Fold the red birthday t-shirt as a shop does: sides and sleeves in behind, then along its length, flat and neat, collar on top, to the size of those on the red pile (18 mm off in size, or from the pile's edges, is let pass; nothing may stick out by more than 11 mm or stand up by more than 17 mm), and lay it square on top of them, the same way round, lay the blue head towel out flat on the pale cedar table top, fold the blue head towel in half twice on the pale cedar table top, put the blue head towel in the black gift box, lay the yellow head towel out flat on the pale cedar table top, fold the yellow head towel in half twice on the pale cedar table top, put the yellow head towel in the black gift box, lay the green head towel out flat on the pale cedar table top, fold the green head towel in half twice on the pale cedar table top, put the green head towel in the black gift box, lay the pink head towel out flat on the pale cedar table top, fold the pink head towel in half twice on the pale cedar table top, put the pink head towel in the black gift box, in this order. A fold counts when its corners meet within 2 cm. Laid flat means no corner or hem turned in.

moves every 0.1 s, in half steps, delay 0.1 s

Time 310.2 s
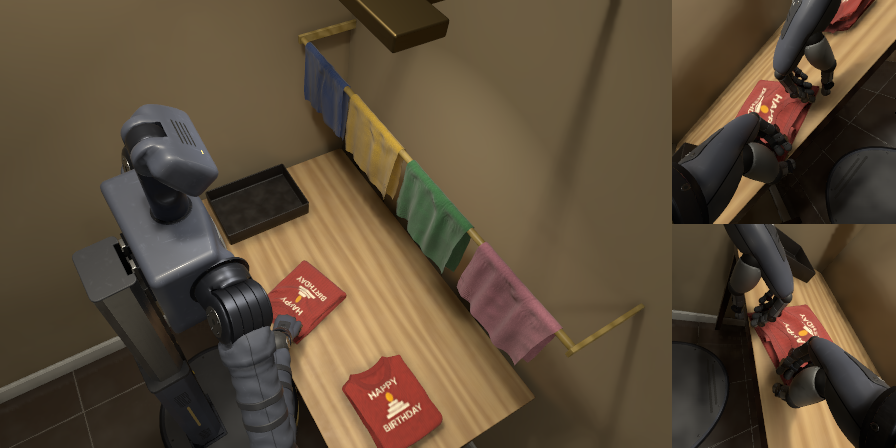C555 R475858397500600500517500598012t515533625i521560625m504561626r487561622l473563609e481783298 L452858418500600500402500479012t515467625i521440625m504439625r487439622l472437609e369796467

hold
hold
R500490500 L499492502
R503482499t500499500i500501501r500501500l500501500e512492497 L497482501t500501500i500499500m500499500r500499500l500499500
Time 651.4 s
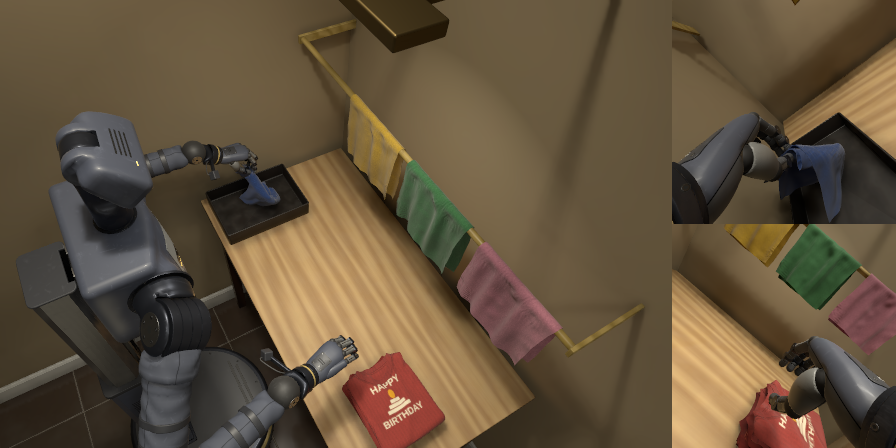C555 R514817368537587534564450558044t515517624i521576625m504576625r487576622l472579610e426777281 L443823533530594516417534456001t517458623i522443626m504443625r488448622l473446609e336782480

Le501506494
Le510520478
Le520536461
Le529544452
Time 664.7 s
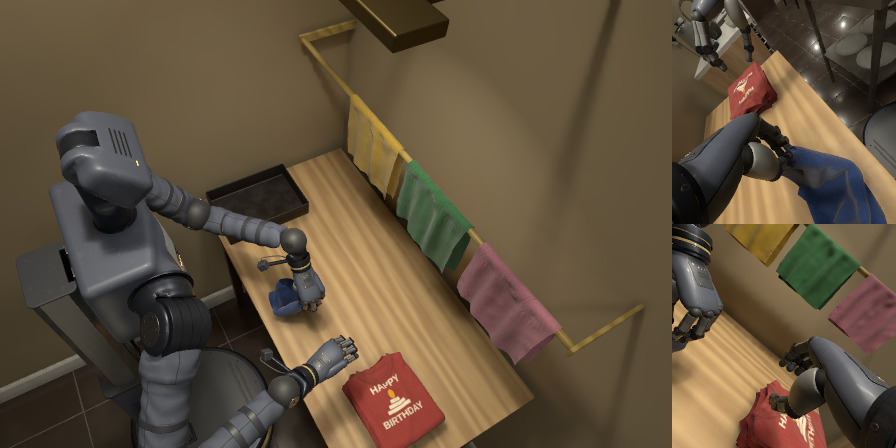C555 R514817368537587534564450558044t515517624i521576625m504576625r487576622l472579610e426777281 L491839415495600508453491588000t517458623i522443626m504443625r488448622l473446609e412795464

L513524473504500502500
L514524474504500502500
L514526474
L513526473502500501500e519494482
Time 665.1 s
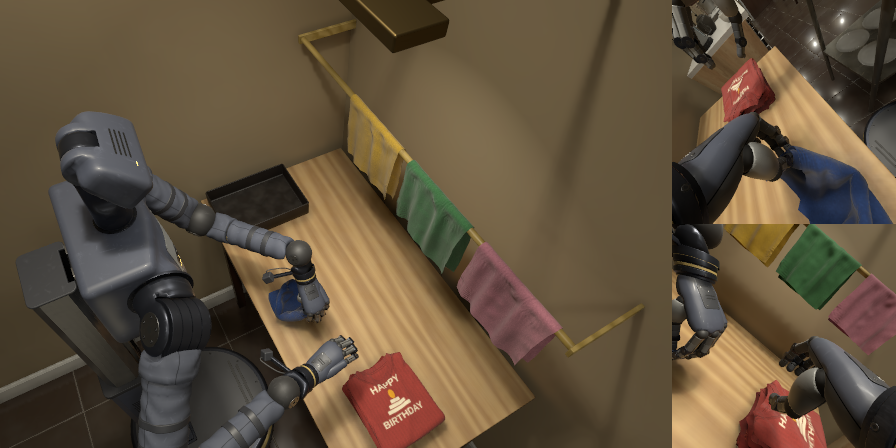C555 R514817368537587534564450558044t515517624i521576625m504576625r487576622l472579610e426777281 L494844409495599510453488588000t517458623i522443626m504443625r488448622l473446609e416795458

L511524476502500501500e522490490
L508520482502500501500e520490496
L507514485e514492498
L504510491e511494501
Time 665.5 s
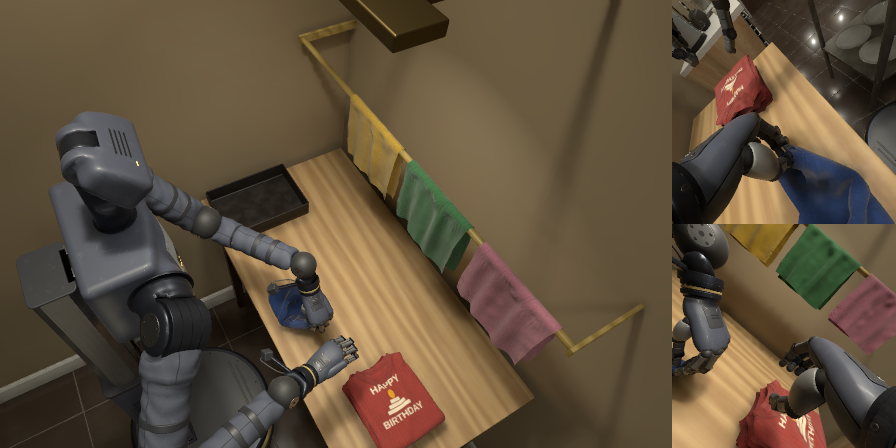C555 R514817368537587534564450558044t515517624i521576625m504576625r487576622l472579610e426777281 L497850404493599512454486588000t517458623i522443626m504443625r488448622l473446609e421793455

L502504496501500498500e506496501
Le502498501
L500500500500500500500
hold
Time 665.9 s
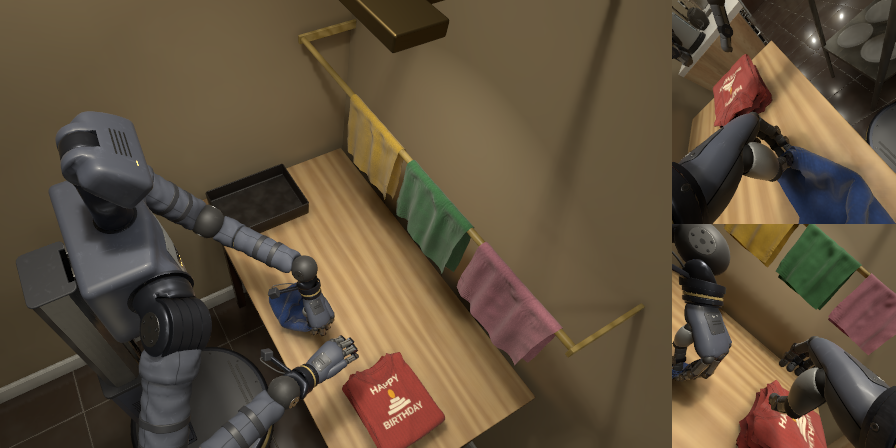C555 R514817368537587534564450558044t515517624i521576625m504576625r487576622l472579610e426777281 L497851403494599512453486587000t517458623i522443626m504443625r488448622l473446609e422792456

hold
hold
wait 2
L499502497
L500506496e509496504
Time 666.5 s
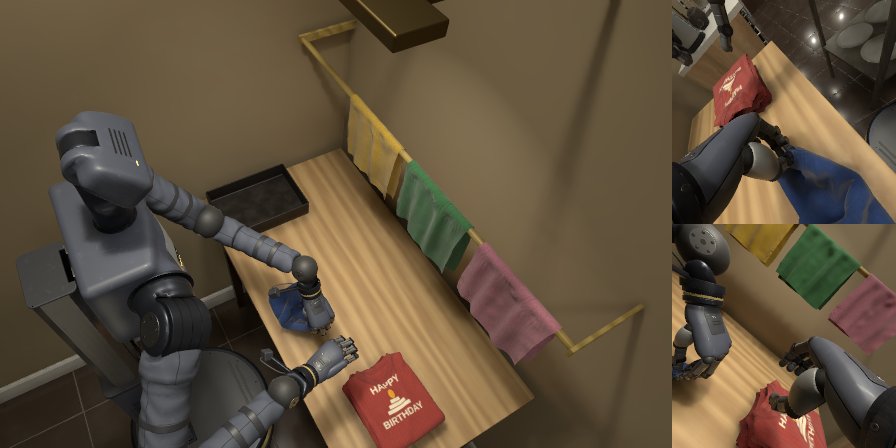C555 R514817368537587534564450558044t515517624i521576625m504576625r487576622l472579610e426777281 L497851403494599512454486587000t517458623i522443626m504443625r488448622l473446609e422792455

L502512492e513492506
L504514491e513492501
L504518491e513494495
L503520488e512494493
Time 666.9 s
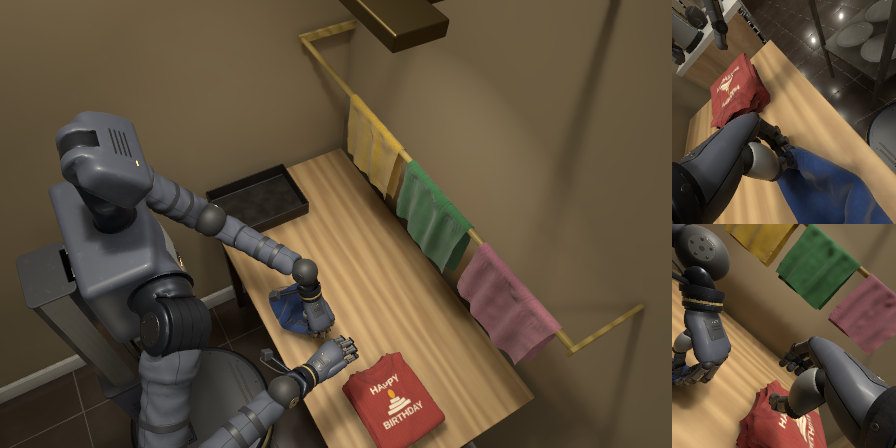C555 R514817368537587534564450558044t515517624i521576625m504576625r487576622l472579610e426777281 L498853402494599513454486587000t517458623i522443626m504443625r488448622l473446609e424791456

L503522488e512494493
L502522490500500500500e512494493
L503520495e511494494
L503518495e511494496
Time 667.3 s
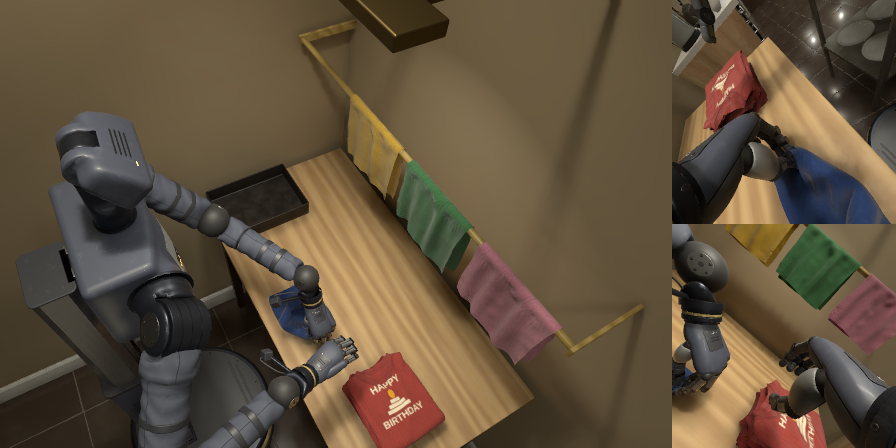C555 R514817368537587534564450558044t515517624i521576625m504576625r487576622l472579610e426777281 L499858399493599512454486587000t517458623i522443626m504443625r488448622l473446609e427789454

L502514496e510494498
L499510497e508494502
hold
hold
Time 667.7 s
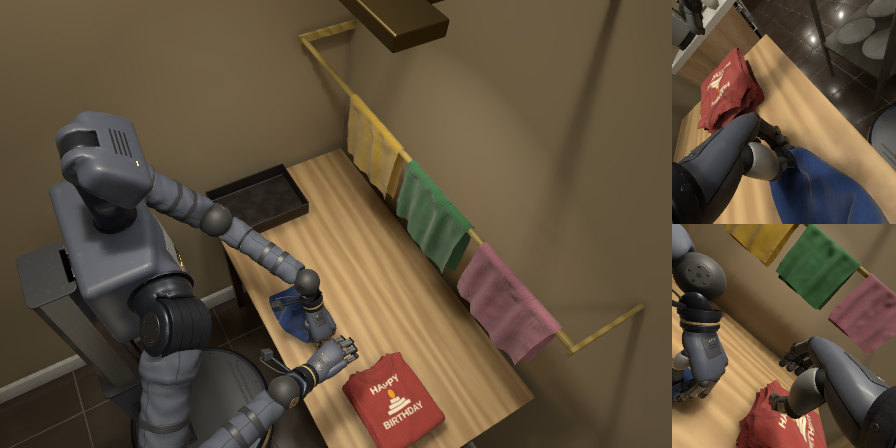C555 R514817368537587534564450558044t515517624i521576625m504576625r487576622l472579610e426777281 L499861398493599512454486587000t517458623i522443626m504443625r488448622l473446609e429788454

hold
L500500500
hold
Lt500490497e508494506
Lt499496499i499505498m500502500r500497500l500497500
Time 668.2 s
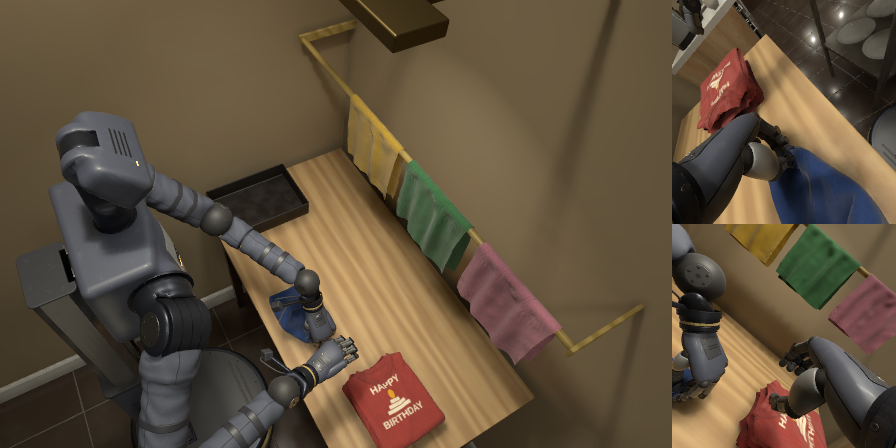C555 R514817368537587534564450558044t515517624i521576625m504576625r487576622l472579610e426777281 L499861398494599512454486587000t517458623i522443626m504443625r488448622l473446609e429787455

L501500498t498505501i499499499m500498500r500493500l500494500e510490507
L502500496t498508501i499497499m500497500r500492500l499492500e513490506
L504500497t498511501i500494500m500494500r500491500l500493500e512490503
L503500495t499508501l500494500e510492502
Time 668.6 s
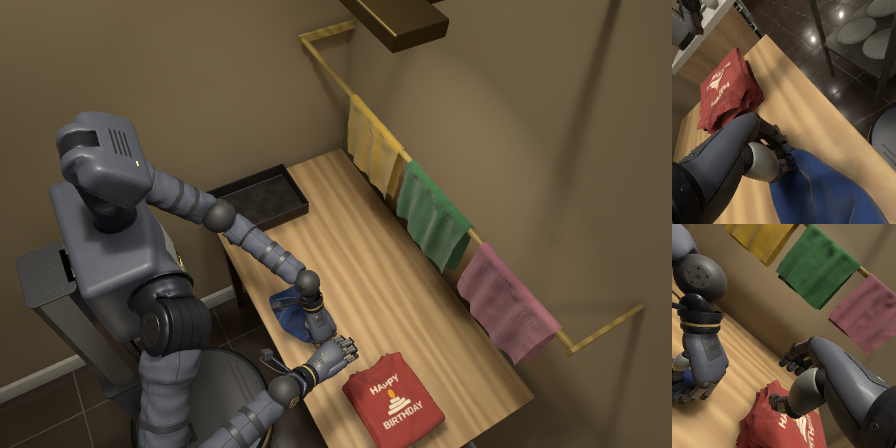C555 R514817368537587534564450558044t515517624i521576625m504576625r487576622l472579610e426777281 L499861398493599513454486587008t515464624i521441625m504441625r488441622l472440609e431786456

L503498495t500507500i500494500m500495500r500494500l500493500e511490501
L503498495t500503500i500497500l500495500e509492500
L503498493t500505500i500495500m500496500r500495500l500494500e510492498
L503500493e510492498
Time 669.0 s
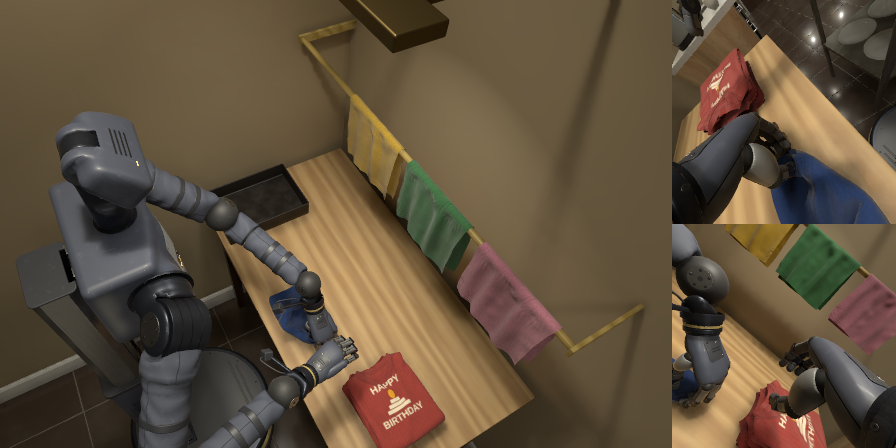C555 R514817368537587534564450558044t515517624i521576625m504576625r487576622l472579610e426777281 L500861397493599512453486587021t515471624i521435625m504435625r488434622l472432609e433784456

L504500491t500505500i500495500m500495500r500495500l500495500e511492494
L505500489
L507498485t501505500i500495500m500494500r500495500l500495500
L507500485m500496500
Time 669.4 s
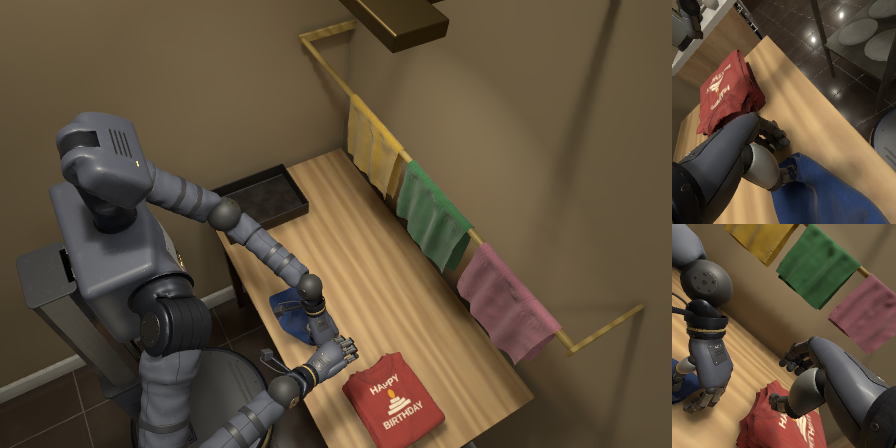C555 R514817368537587534564450558044t515517624i521576625m504576625r487576622l472579610e426777281 L501861394493599512453486587033t515477624i521429625m504429625r487428622l472426609e436782454

L505498489t500504500i500497500m500497500r500497500l500497500
L503492495
L502482501
L499474502
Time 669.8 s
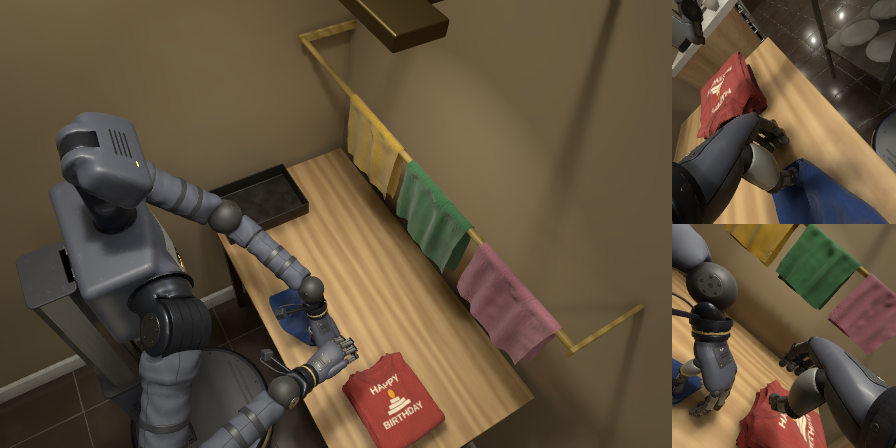C555 R514817368537587534564450558044t515517624i521576625m504576625r487576622l472579610e426777281 L502860393493599513453486587039t515480624i521426625m504426625r487426622l472424609e436782452

L500468500
L500470500
L498474504
L494476508
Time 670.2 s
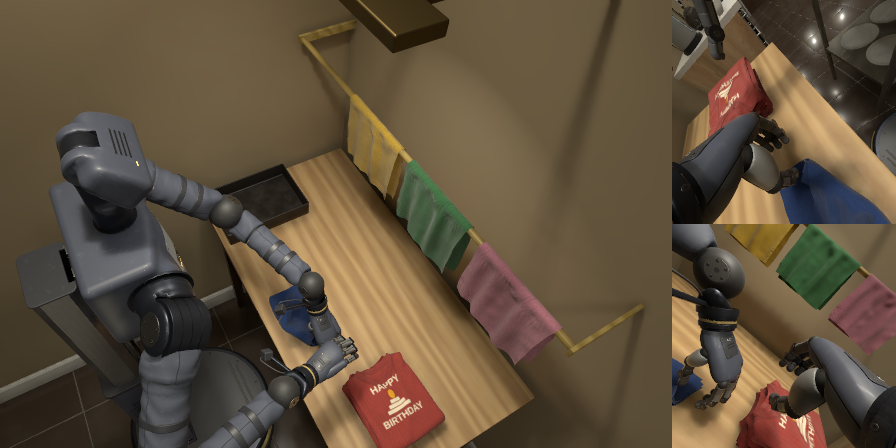C555 R514817368537587534564450558044t515517624i521576625m504576625r487576622l472579610e426777281 L502853393494599512453486587040t515481624i521426625m504426625r487425622l472423609e437781457

L494478513
L492480518e500490529
L491482520e503486532
L490484517
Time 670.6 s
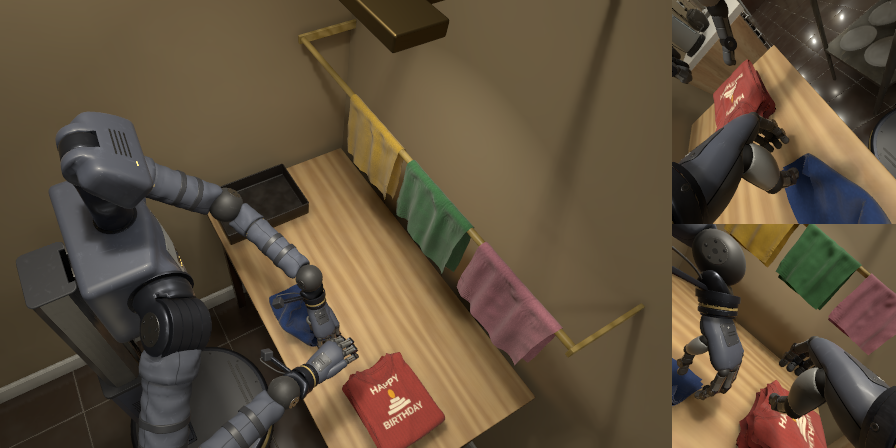C555 R514817368537587534564450558044t515517624i521576625m504576625r487576622l472579610e426777281 L500849396494599512453486587040t515481624i521426625m504426625r487425622l472423609e436779463

L491488514
L492492512
L497496507
hold
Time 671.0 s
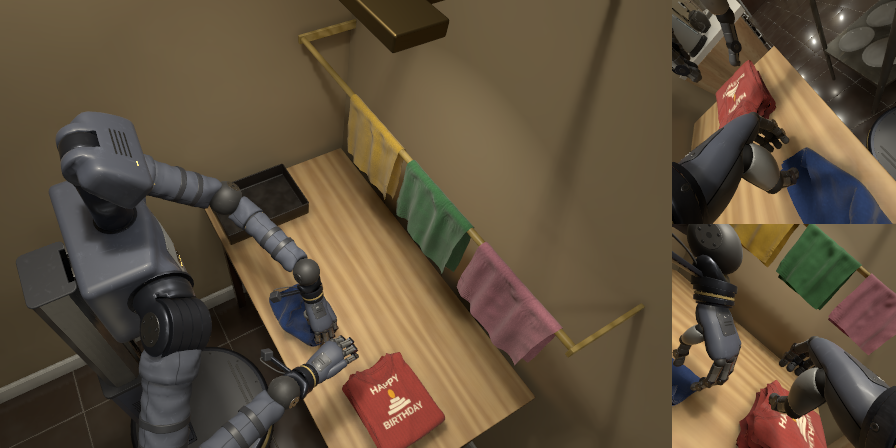C555 R514817368537587534564450558044t515517624i521576625m504576625r487576622l472579610e426777281 L499847399494599512453486587040t515481624i521426625m504426625r487425622l472423609e435778466

L499500502
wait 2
L497500505i500499500m500499500r500499500l500499500
L494500513498500499500t500502500i500498500m500498500r500498500l500498500
L491500520m500498500r500498500l500498500
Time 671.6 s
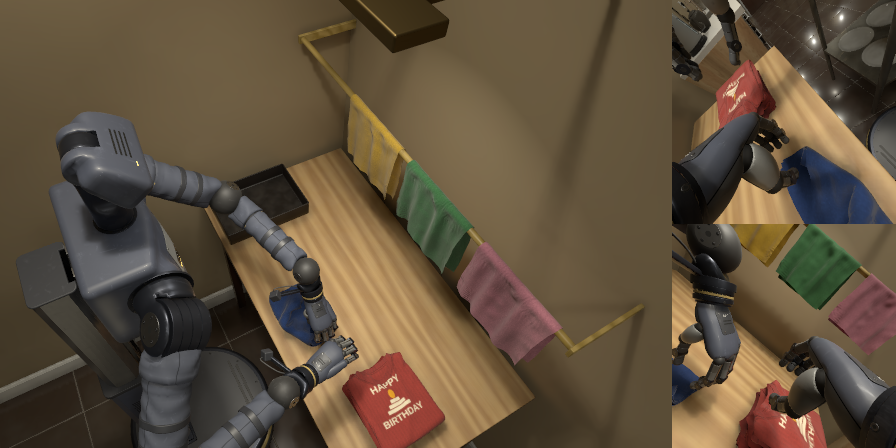C555 R514817368537587534564450558044t515517624i521576625m504576625r487576622l472579610e426777281 L499847399494599512453486587040t515481624i521426625m504426625r487425622l472423609e435778467

L486500526496500498500t500504500i500497500m500497500r500496500l500496500
L484502534m500497500r500497500l500497500
L482502538496500498500t500504500i500496500m500496500r500496500l500496500
L482502538496502498500
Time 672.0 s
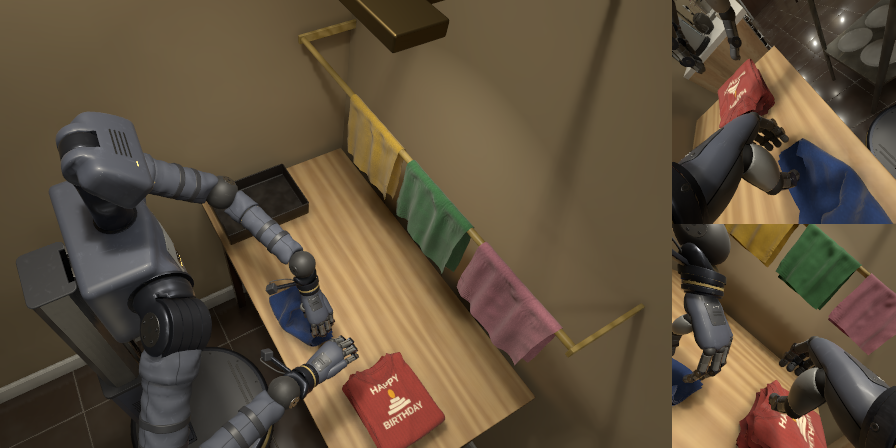C555 R514817368537587534564450558044t515517624i521576625m504576625r487576622l472579610e426777281 L496847406495599510453488588047t515484624i521422625m504422625r487421622l472419609e430779474

L480504537496502498500t500504500i500496500m500497500r500497500l500497500
L483504536496500498500m500497500r500497500
L484504534496500498500t500503500i500497500m500497500r500497500l500497500
L484506534496500498500t500503500i500497500m500497500r500497500l500497500
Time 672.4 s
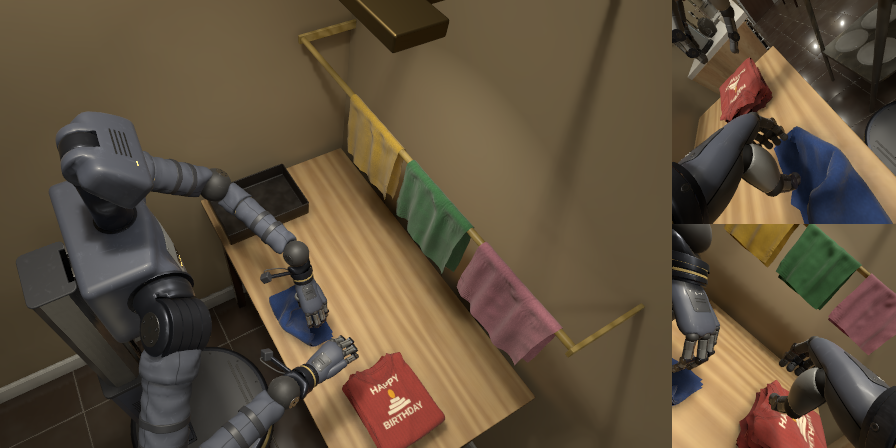C555 R514817368537587534564450558044t515517624i521576625m504576625r487576622l472579610e426777281 L492848413496600508454491588054t515488624i521418625m504419625r487418622l472416609e425780480

L482506534496500500500t500503500i500497500m500497500r500497500l501497500
L483506532496500500500t500504500i500497500m500496500r500497500
L485508533495500497500i500497500r500497500l500498500
L484514534495500497500t501504500i500496500m500496500r500496500l500497499
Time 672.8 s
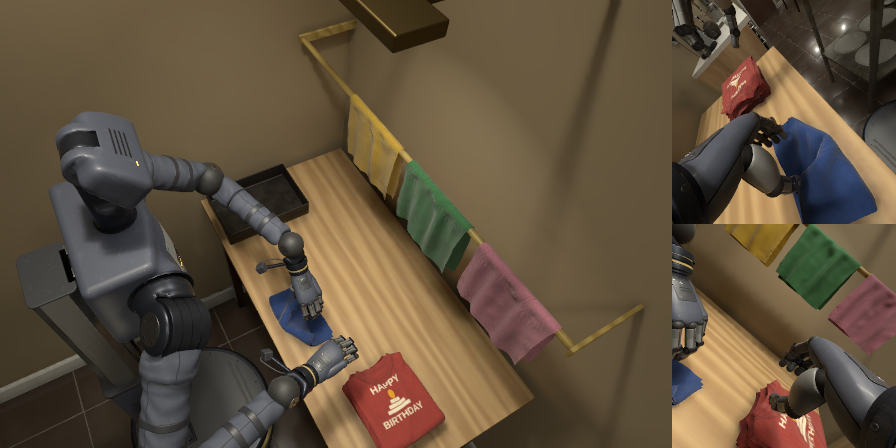C555 R514817368537587534564450558044t515517624i521576625m504576625r487576622l472579610e426777281 L488849420497600504454495588063t514492624i521415625m504414625r487414622l473412609e418780487

L484518534495500497500l500497499
L487520527495500497500t500505500i500495500m500496500r500495500l500496499
L491524520495500497500m500497500
L495530511
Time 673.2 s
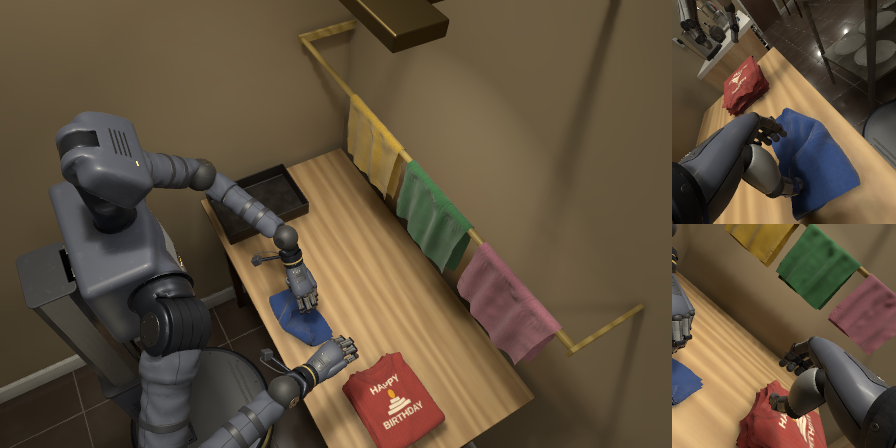C555 R514817368537587534564450558044t515517624i521576625m504576625r487576622l472579610e426777281 L485852426499600500454499589070t515496624i521411625m504411625r487410622l473410609e414781489

L496534503
L500532500e505506489
L500530500
L500524500
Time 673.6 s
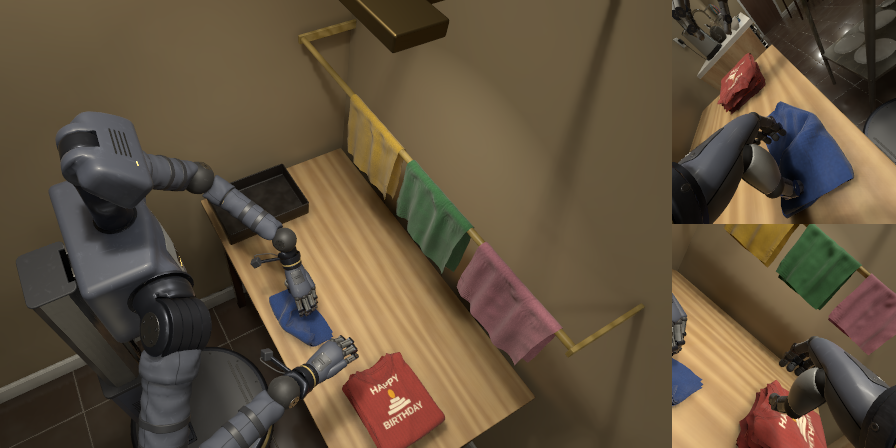C555 R514817368537587534564450558044t515517624i521576625m504576625r487576622l472579610e426777281 L485859427500600499454501589075t515498624i521408625m504409625r487408622l472406608e413783488

L498518499
L500510500
hold
hold
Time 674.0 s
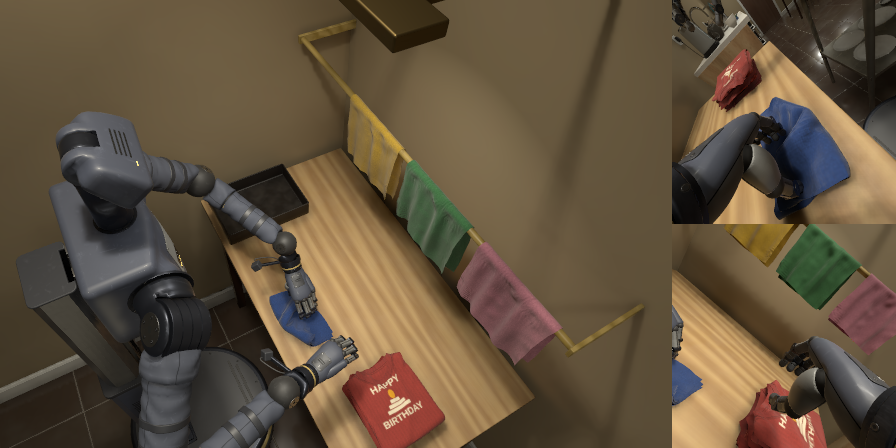C555 R514817368537587534564450558044t515517624i521576625m504576625r487576622l472579610e426777281 L485863427500600499454501589075t515498624i521408625m504409625r487408622l472406608e413784486

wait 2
L499502502
L500504500
hold
L500502500
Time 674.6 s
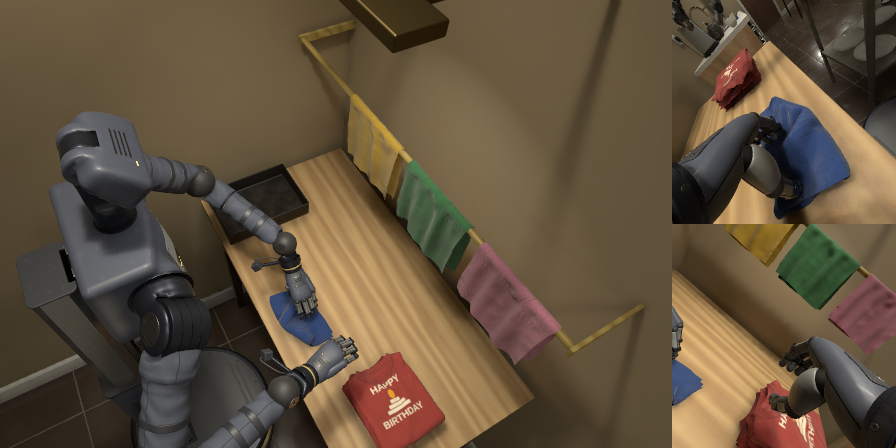C555 R514817368537587534564450558044t515517624i521576625m504576625r487576622l472579610e426777281 L485864427500600499454501589075t515498624i521408625m504409625r487408622l472406608e413784486

hold
L500502500
L500504500
hold
hold
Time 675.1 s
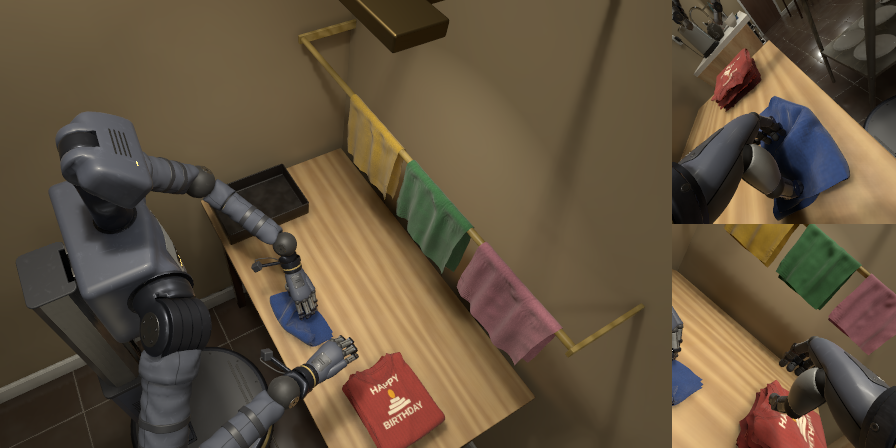C555 R514817368537587534564450558044t515517624i521576625m504576625r487576622l472579610e426777281 L485864427500600499454501589075t515498624i521408625m504409625r487408622l472406608e413784485

Lm501499500
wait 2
L498504504500498500500t501499501
L498504510500492500500m500498501
L494504517500486500500
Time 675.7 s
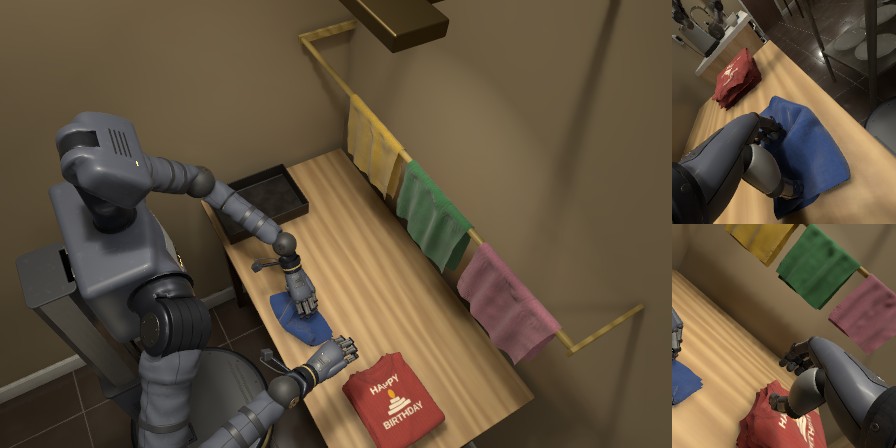C555 R514817368537587534564450558044t515517624i521576625m504576625r487576622l472579610e426777281 L485864428500600499451501587074t515497625i521408625m505408625r487408622l472406608e413784486

L493506525500482500500
L490506531500476500500t500502500m499501500
L489506539500472500500t500499500i500503500m499501500r500505500l500504502
L485506542500468500500t500494500i500506501m500502500
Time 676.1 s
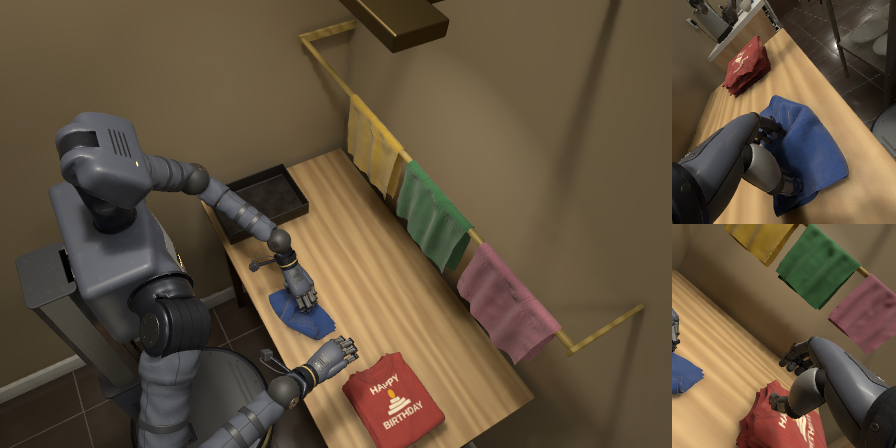C555 R514817368537587534564450558044t515517624i521576625m504576625r487576622l472579610e426777281 L484864434501600499438501578073t515496625i521409625m504407626r487408622l472407608e407784489

L483506541499468502500t500488500i500508501m500504500
L480508539499468502500t500492500r500503500l500503500
L480508539500466500500t500498500i500504500m500505500r500505500l500503500
L478506538500466500500t500501499i500504499m500506499r500508500l500506499
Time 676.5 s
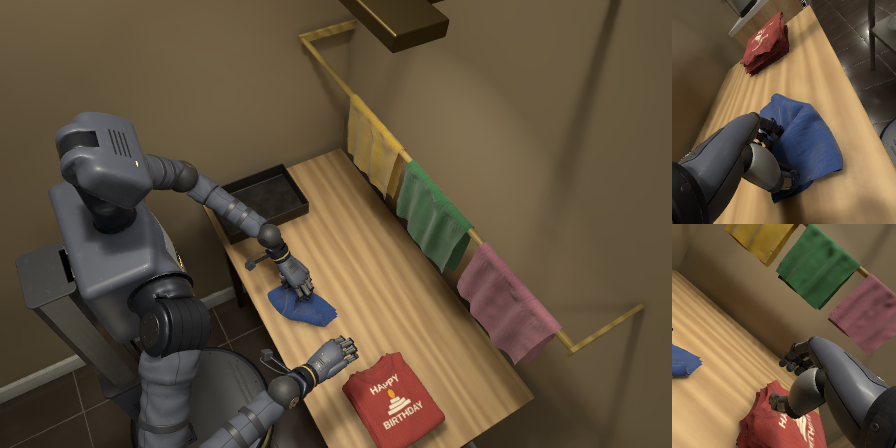C555 R514817368537587534564450558044t515517624i521576625m504576625r487576622l472579610e426777281 L480864441501600499421501561055t515483625i521416626m504410626r487414622l473415610e397786492

L476506537500468500500t500503499
L474508537500468500500t500502500i500503500m500506500r500506500l500504498
L475506535500466500500i500503500r500505500l500503499
L474506532502466501500m500504500
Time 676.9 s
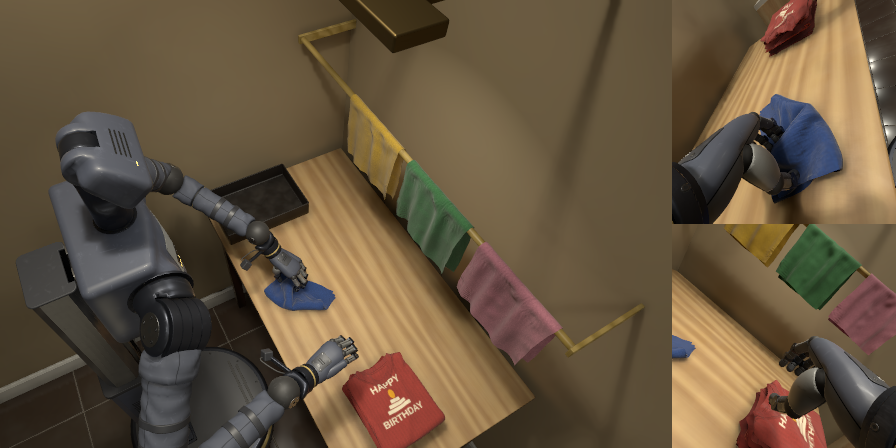C555 R514817368537587534564450558044t515517624i521576625m504576625r487576622l472579610e426777281 L476864448501600499410501543051t516483624i521420626m504415625r487422622l473420609e388788491

L472508531502468501500m500503500r500503500l500503500
L470508530500468500500t499501500i500502500m500503500r500502500
L467508529500466500500r500502500
L466508526501466503500m500503500l500501500
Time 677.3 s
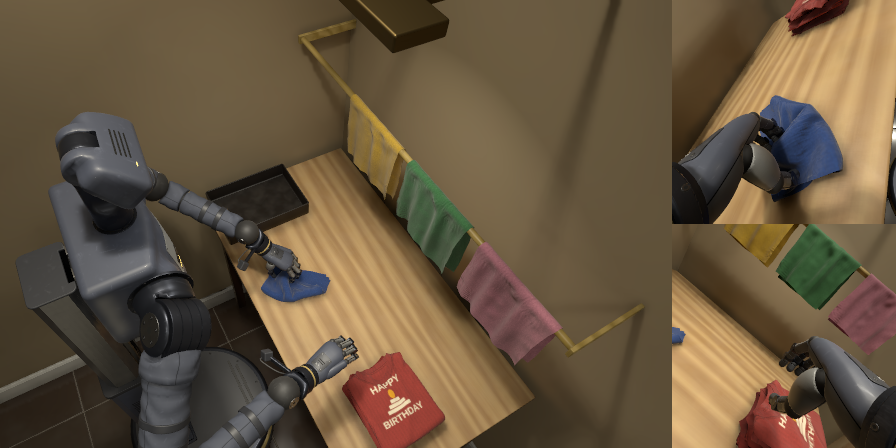C555 R514817368537587534564450558044t515517624i521576625m504576625r487576622l472579610e426777281 L470864454501600499402502518046t515482624i521423625m504418625r487425622l473424609e375792486

L468508522501468503500i500501500r500502500l500502500
L468508521500468500500t500502500
L467508520500466500500i500501500
L466508517502466501500m500502500r500501500l500501500
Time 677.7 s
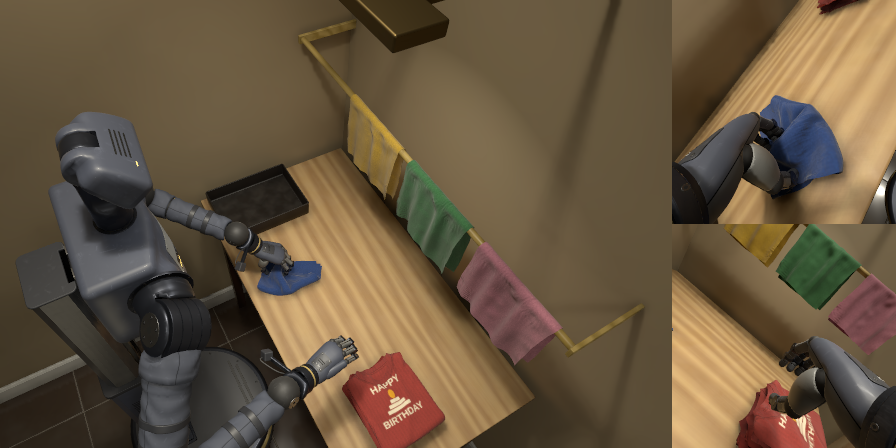C555 R514817368537587534564450558044t515517624i521576625m504576625r487576622l472579610e426777281 L464864458502600499400501494045t515481624i521424625m504419625r487427622l473425609e365795479

L465506514502466501500t500502501i500501500
L464506510499466502500
L465508508499468502500m500502500r500501500
L468508507502470501500t500501500i500501500l500501500
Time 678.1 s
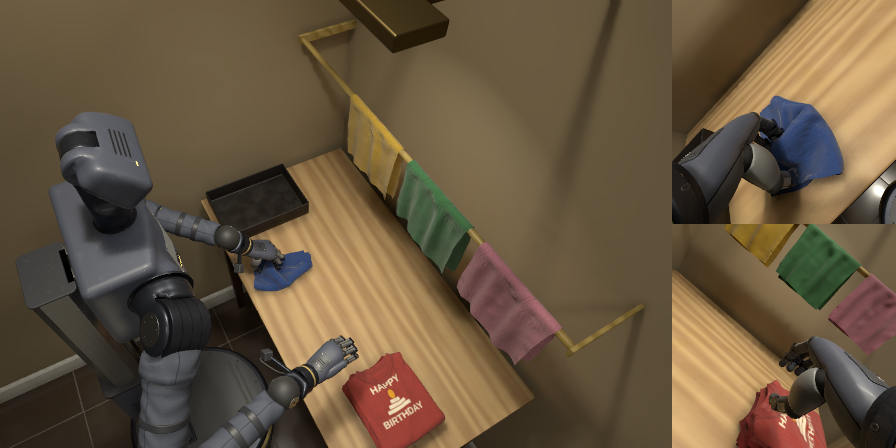C555 R514817368537587534564450558044t515517624i521576625m504576625r487576622l472579610e426777281 L459864460501600499404501473044t515481624i521424625m504420625r487428622l473426609e359797472

L470508504502472501500m499502500r500501500
L475506502502478501500i500502500m499502500r500501500l500502500
L479506501499484502500
L487506500499488502500t500502500m500502500r500501500
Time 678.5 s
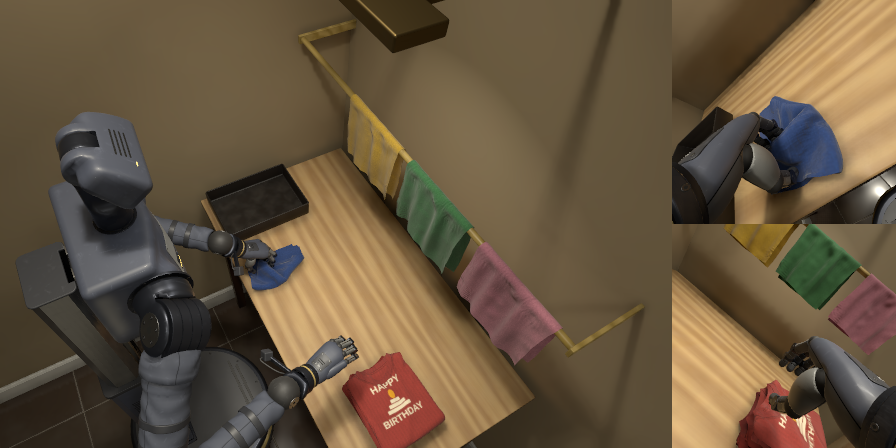C555 R514817368537587534564450558044t515517624i521576625m504576625r487576622l472579610e426777281 L453864461501600500410501456041t515480624i521426625m504422625r487429622l473428609e353798462

hold
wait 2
Lt500503501i500498500m500500501r500498500l500498501
Lt500510502i500490501m500493501r500489501l500491501
Lt500518501i500482500m500485500r500483501l500482499
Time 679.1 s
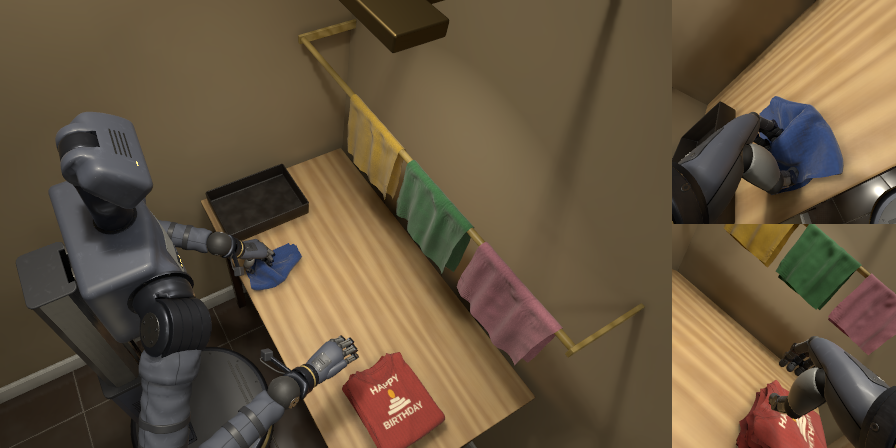C555 R514817368537587534564450558044t515517624i521576625m504576625r487576622l472579610e426777281 L453864461501600500411501453042t515481624i521425625m504422625r487429622l472426610e352798461

Lt500520500i500481500m500483500r500479500l500482498
L497506501t500518499i500487499m500485500r500484499
Lt500514498i500495499m500490499
Lt500509498m500491499l500496498
